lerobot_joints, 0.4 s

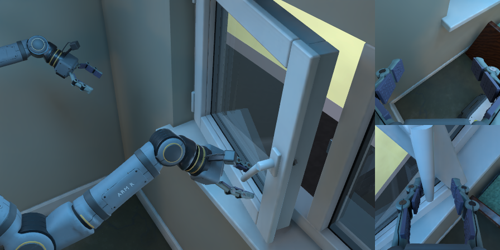R joints 21 24 93 1 -65 -121, 671 -419 1059, 73 -34 -59, -64 -63 -44, 47. L joints -1 40 95 81 -51 135, 561 284 968, 62 -54 -57, -60 -79 11, 106. Torso joints 813. Camera 235 -856 1749, 40 65 -65, 85 -53 0
{"right_j1.pos": 21.0, "right_j2.pos": 23.6, "right_j3.pos": 92.9, "right_j4.pos": 1.0, "right_j5.pos": -64.7, "right_j6.pos": -120.8, "right_grip.pos": 44, "left_j1.pos": -1.3, "left_j2.pos": 40.0, "left_j3.pos": 95.0, "left_j4.pos": 80.6, "left_j5.pos": -51.5, "left_j6.pos": 135.4, "left_grip.pos": 100, "t1.pos": 812.9}

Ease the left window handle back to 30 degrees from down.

{"right_j1.pos": 21.1, "right_j2.pos": 23.0, "right_j3.pos": 92.7, "right_j4.pos": 0.0, "right_j5.pos": -64.8, "right_j6.pos": -120.7, "right_grip.pos": 63, "left_j1.pos": -1.3, "left_j2.pos": 40.3, "left_j3.pos": 94.9, "left_j4.pos": 80.9, "left_j5.pos": -51.3, "left_j6.pos": 135.4, "left_grip.pos": 100, "t1.pos": 812.9}
